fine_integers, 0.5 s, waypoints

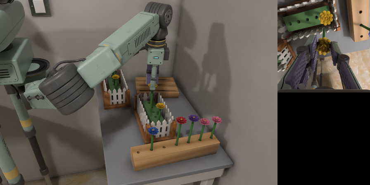R 648 -74 259, -1 0 -100, -22 -97 0, 25. Camera 432 -716 662, 21 81 -55, 97 -23 3
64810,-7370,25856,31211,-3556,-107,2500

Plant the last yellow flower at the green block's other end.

71258,5139,25788,31250,-3549,-3,2136
